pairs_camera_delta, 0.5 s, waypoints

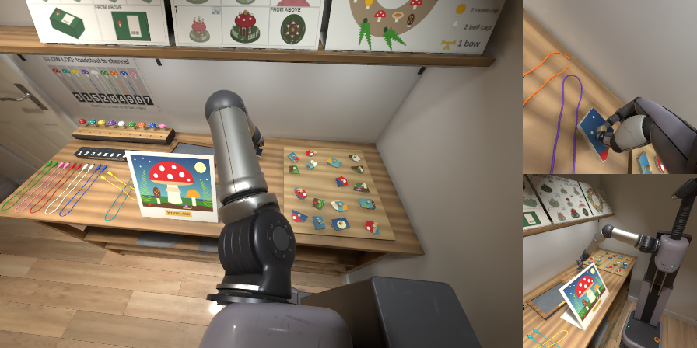R -22 -123 877, 0 62 79, 32 -75 58, 1, tips 13 29 104, 13 49 106, 5 37 54, -9 36 48. Base. Head -85 52. Camera 681, 0 -61 -79

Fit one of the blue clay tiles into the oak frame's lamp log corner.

position x=-2 y=+0 z=+1 rotation rx=+0.0 ry=+0.2 rz=-0.1 grip=-1 thumb thumb_x=+1 thumb_y=+8 thumb_z=-3 index index_x=+1 index_y=-8 index_z=-2 middle middle_x=+0 middle_y=+0 middle_z=+0 ring ring_x=+0 ring_y=+0 ring_z=+0 | base forward=+99 left=-10 turn_left=+0.0
